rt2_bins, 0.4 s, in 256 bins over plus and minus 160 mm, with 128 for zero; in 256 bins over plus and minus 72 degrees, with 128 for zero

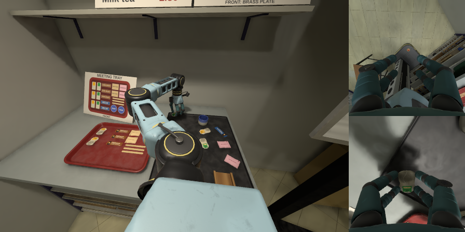R 123 -735 860, 0 0 -100, -60 80 0, 32, tips 19 -25 131, 19 24 131, -19 22 131, -19 -22 130. L 265 288 1070, 0 1 -100, 71 -70 0, 40, tips 19 28 131, 19 -28 131, -19 -28 131, -19 28 131. Base. Head -83 37. Camera 62 -87 1314, 10 -79 -60, -99 -12 0

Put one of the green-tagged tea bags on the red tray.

0 146 137 128 128 128 126 215 128 128 128 128 128 128 128 128 128 128 128 128 128 128 128 128 128 128 164 128 128 128 128 128 128 128 128 128 128 128 128 128 128 128 128 128
